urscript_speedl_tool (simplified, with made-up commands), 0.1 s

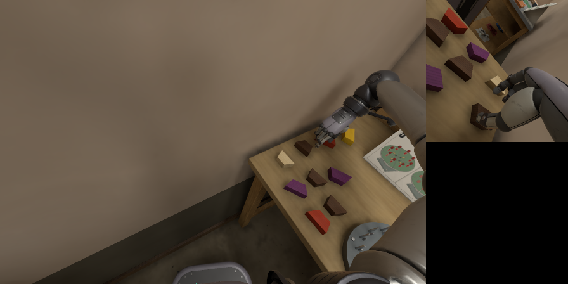R 341 505 359, 0 100 -1, -90 -1 -44, 24, tips 13 14 105, 13 65 105, 5 37 63, -8 34 56. Base. Head -6 54. Camera 1441, 0 81 58, 100 0 0

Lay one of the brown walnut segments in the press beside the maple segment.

speedl(in_tool([-0.074, 0.013, 0.068, 0.00, 0.01, -0.28]), a=5)
rq_move(181)
set_thumb([0.000, 0.000, 0.000])
set_index([0.000, 0.000, 0.000])
set_middle([0.000, 0.000, 0.000])
set_ring([0.000, 0.000, 0.000])
set_base([0.000, 0.000, 0.00])
set_head([0.00, 0.00])
